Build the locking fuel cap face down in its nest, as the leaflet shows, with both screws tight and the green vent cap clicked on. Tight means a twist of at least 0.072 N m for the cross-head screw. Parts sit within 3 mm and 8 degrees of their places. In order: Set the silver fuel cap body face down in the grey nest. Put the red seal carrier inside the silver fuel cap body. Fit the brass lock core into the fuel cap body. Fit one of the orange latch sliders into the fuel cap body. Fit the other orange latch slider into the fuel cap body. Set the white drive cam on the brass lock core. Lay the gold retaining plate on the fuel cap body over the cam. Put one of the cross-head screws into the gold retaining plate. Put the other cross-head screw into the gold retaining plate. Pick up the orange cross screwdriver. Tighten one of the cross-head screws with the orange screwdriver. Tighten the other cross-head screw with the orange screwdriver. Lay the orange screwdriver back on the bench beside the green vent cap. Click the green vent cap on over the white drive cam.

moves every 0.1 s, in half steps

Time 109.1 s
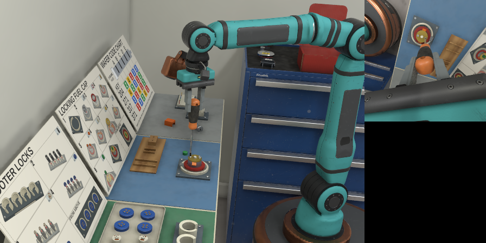C524 R518649610501600498408500461031

R502502501501644498500
R503502499501642498500
R503502499501640498500
R503502499500606500500
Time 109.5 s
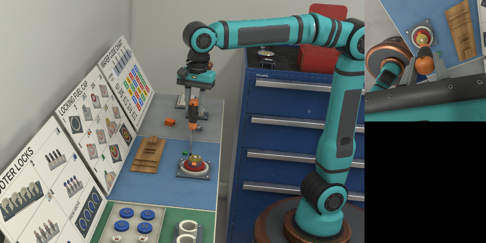C524 R518649610500600499409500541031

R502502501500560500500
hold
hold
hold
R502496501
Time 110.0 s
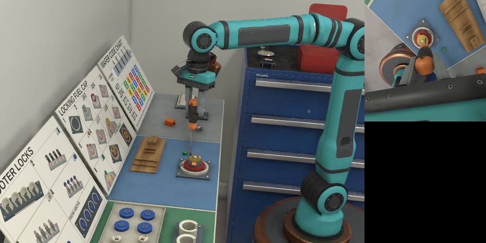C524 R518649610500600499416500555031

R502492501500494500500
R502490501500456500500
R502492501500410500500
R501494503500374500500
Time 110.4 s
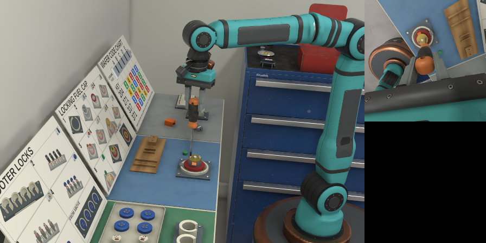C524 R518648610500600499407501536031

R499498502500362500500
R500496500499360502500
R500498500499360502500
R502496501499358502500
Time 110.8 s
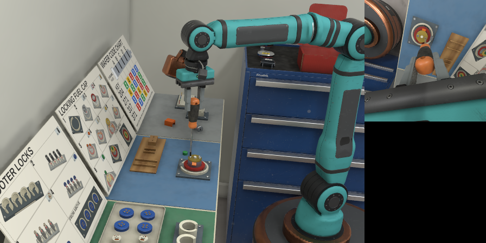C524 R518648610501600499415501447031

R502498501499358502500
R502498501499358502500
R503498499499360502500
R503496499500360500500
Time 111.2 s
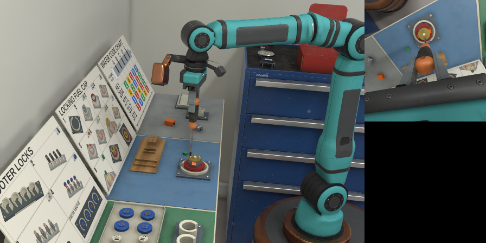C524 R518648610501600500482500402031

R503496499500360500500
R501496498500358500500
R500498500500358500500
R502498501500358500500
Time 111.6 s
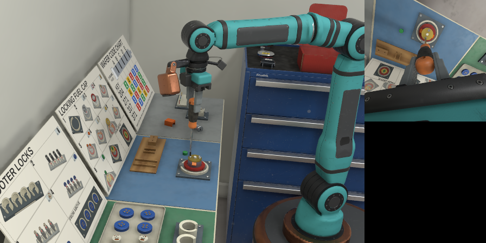C524 R518648610501600502561501421031

R504498502500360500500
R504496500498360499500
R504496500498360499500
R503498499500358500500
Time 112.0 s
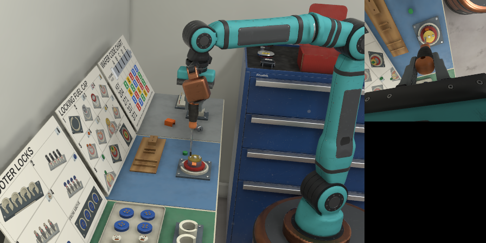C524 R518648609500600501598500481031

R502498501500358500500
R502498501500358500500
R504498502500360500500
R504498502500362500500
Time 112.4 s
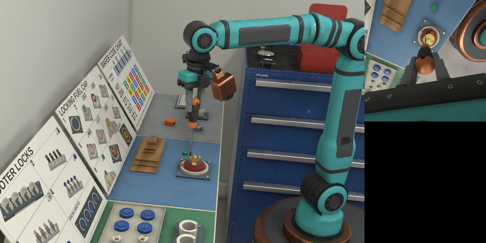C524 R518648609499600500573501568031

R504498502500368500500
R502502501500404500500
R502506501502452501500
R502506501502524501500
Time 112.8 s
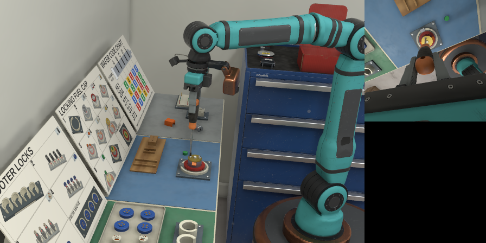C524 R518649610499600500530500595031

R502504501500580500500
R500504500498620499500
R500504500498636499500
R500502500500642500500
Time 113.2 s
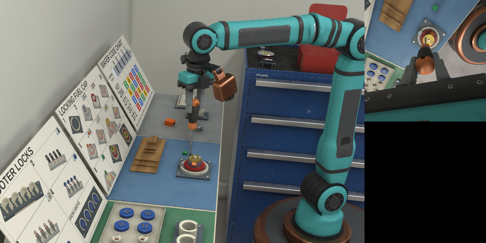C524 R518649609499600501582500557031

R502502501500642500500
R502502501500642500500
R502502501500642500500
R502502501500644500500
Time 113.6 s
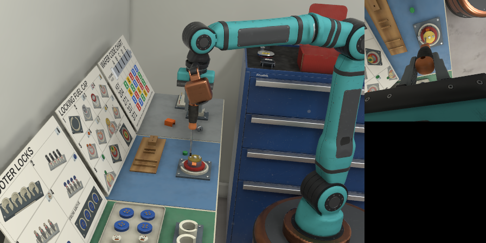C524 R518649609500600501597500477031

R501502503500644500500
R501502503500644500500
R501502503500644500500
R502502501500642500500
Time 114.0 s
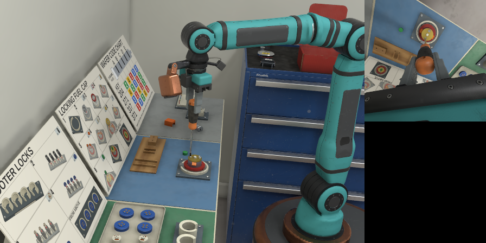C524 R518649610501600501548500412031

R502502501500642500500
R502502501500642500500
R502502501500644500500
R502502501500644500500
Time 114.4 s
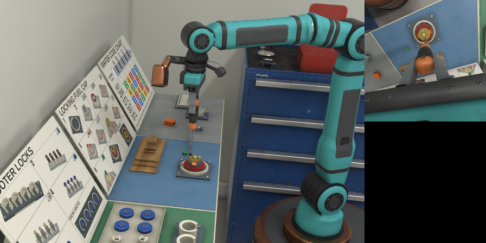C524 R518649610502600500468500405031

R504502502500644500500
R504502502500644500500
R504502502500644500500
R502502501501642498500
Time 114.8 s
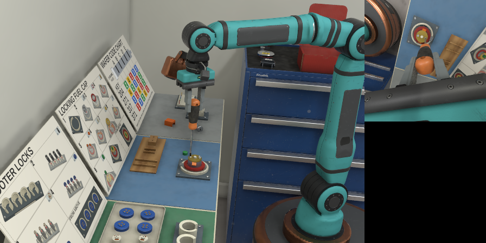C524 R518649610501600498408500461031

R502502501501642498500
R502502501501642498500
R503502499501640498500
R503502499500606500500
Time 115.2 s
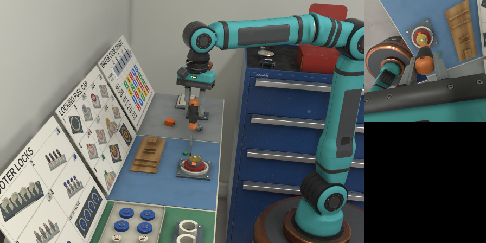C524 R518649610500600498408500540031

R502502501500562500500
R502502501
hold
hold
R502496501
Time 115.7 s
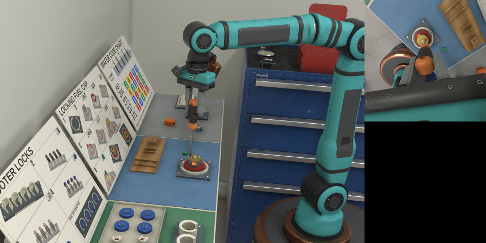C524 R518649610500600498417500555031

R502492501500492500500
R502490501500454500500
R502492501500408500500
R502494501500374500500
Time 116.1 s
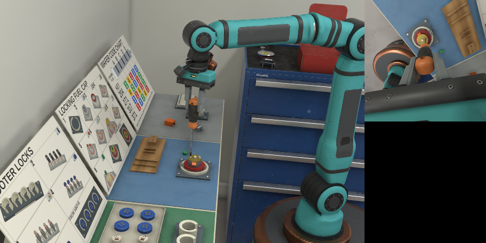C524 R518648610500600498407501536031

R499498502502362501500
R499496502501360503500
R500498500499360502500
R502496501499360502500
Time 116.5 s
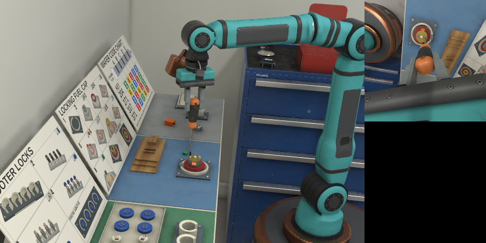C524 R518648610501600499410501456031

R503498499500360500500
R502496501500358500500
R503498499500358500500
R500498500500358500500
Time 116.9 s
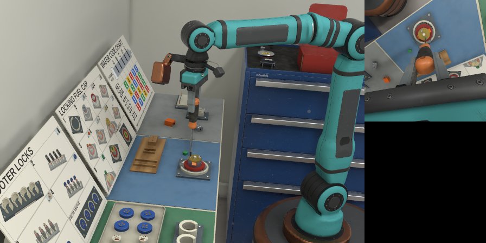C524 R518648610502600501472501404031

R503498499499360502500
R503496499498360499500
R503496499498360499500
R502496501500358500500
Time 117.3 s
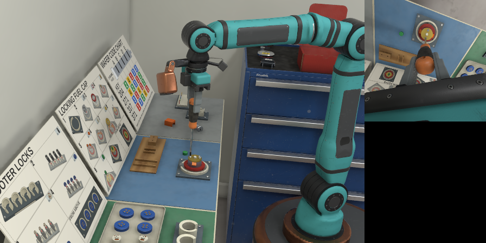C524 R518648610501600501552501415031

R502498501500358500500
R504498502500358500500
R503498499500360500500
R503498499500360500500
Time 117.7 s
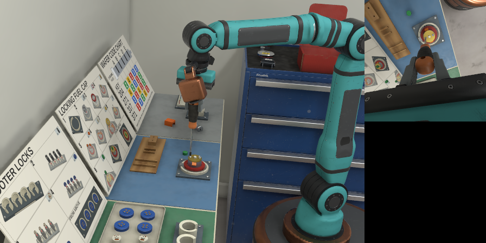C524 R518648610500600502596501472031

R502498501500360500500
R504498502500358500500
R504498502501358498500
R504496502501360498500
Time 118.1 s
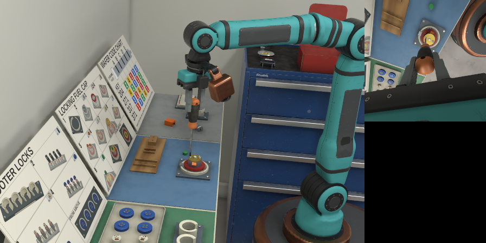C524 R518648609499600500580501561031

R504498502500368500500
R502502501500406500500
R502506501500454500500
R502506501502524501500
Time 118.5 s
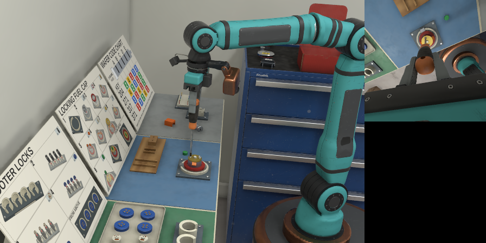C524 R518649610499600500531500595031

R502504501500580500500
R502504501500618500500
R500504500500632500500
R500502500500636500500
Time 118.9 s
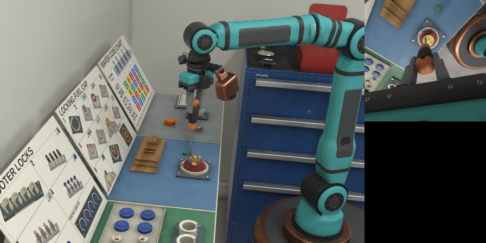C524 R518649609499600501576500565031

R502502501500636500500
R502502501500636500500
R502502501500636500500
R502502501500636500500
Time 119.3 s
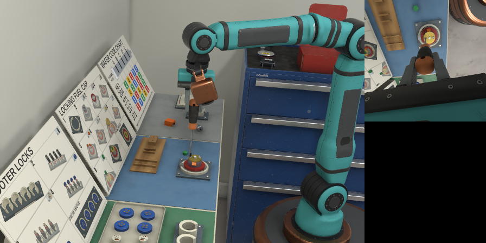C524 R518649609500600502600500492031

R501502503500638500500
R501502503500638500500
R501502503500638500500
R501502503500636500500
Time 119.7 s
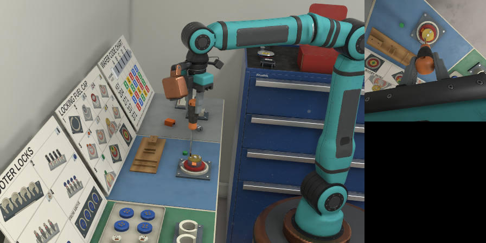C524 R518649610501600501563500423031

R502502501500636500500
R502502501502636501500
R502502501502636501500
R502502501502636501500
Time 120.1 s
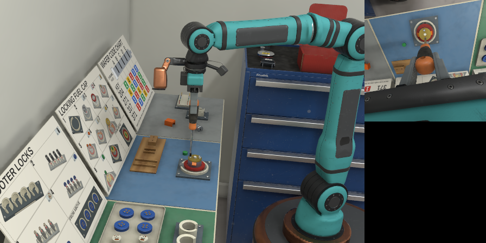C524 R518649610502600500489500401031

R503502503500638500500
R503502503500638500500
R504502502500638500500
R502502501503636499500
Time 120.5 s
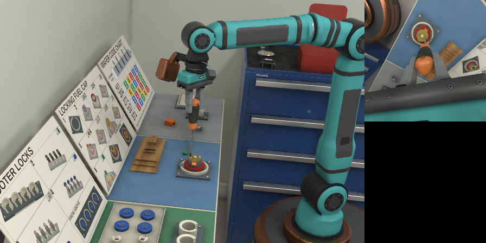C524 R518649610501600499428500431031

R502502501503636499500
R502502501501636498500
R504502502500632500500
R504502502501598498500
